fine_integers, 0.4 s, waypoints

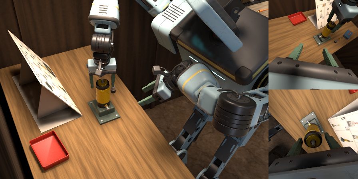R 395 -331 167, 1 -1 -100, 87 -50 1, 76. L 344 -125 227, 45 -55 -70, -78 -63 -1, 68. Base. Camera 956 511 1078, -48 -55 -68, -77 63 4
39496,-33137,16656,27154,15643,20,7610,34442,-12459,22726,23729,-11343,10008,6821,0,0,0

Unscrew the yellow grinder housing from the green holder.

39461,-33233,15456,27115,15693,68,7610,34416,-12445,22732,23726,-11343,10007,6821,-7,-7,0
